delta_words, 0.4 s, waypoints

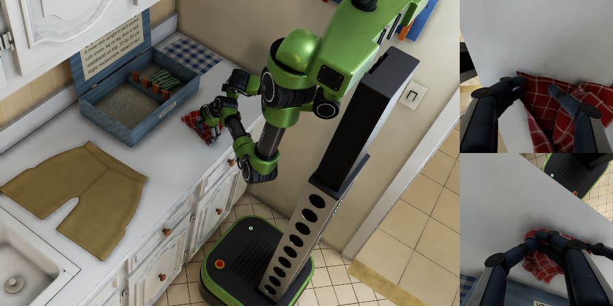R 221 1471 1458, -3 100 -2, 3 -2 -100, 0, tips 0 -4 142, 12 6 145, -12 6 145. L 138 1518 1338, 2 100 -2, -71 3 70, 36, tips 0 27 146, 12 -26 147, -12 -26 147. Base. Camera 1539, 12 77 63, 99 -15 0

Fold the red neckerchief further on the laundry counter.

R right 0 open 1t500513492i500487494m500488493 L right 1 down 7 tipaway 0 open 1t500500500i500501500m500501500
